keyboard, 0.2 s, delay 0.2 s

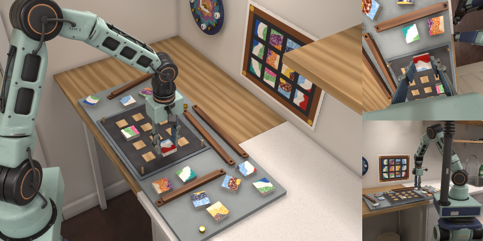R -47 903 933, 1 100 0, -85 1 -53, 47. Base. Camera 1000, 0 65 76, 100 0 0

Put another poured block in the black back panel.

> a13 f16 w1 x6
